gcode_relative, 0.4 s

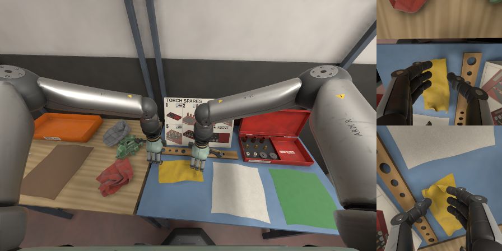R 450 -55 91, -6 1 -100, -94 33 6, 30, tips 0 -25 145, 23 23 147, 0 23 146, -23 23 147. L 483 156 92, -6 2 -100, 98 -16 -6, 30, tips 0 25 145, 23 -23 147, 0 -23 147, -23 -23 147. Base. Head 0 45. Camera 137 1 671, 70 0 -71, 0 -100 0

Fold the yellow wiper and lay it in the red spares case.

T1 G91 G1 X-28.0 Y-6.1 Z15.1 A-0.5 B-3.2 C-11.7 S30.6
T2 G91 G1 X-15.8 Y7.8 Z15.4 A-0.4 B-3.0 C-3.6 S30.6
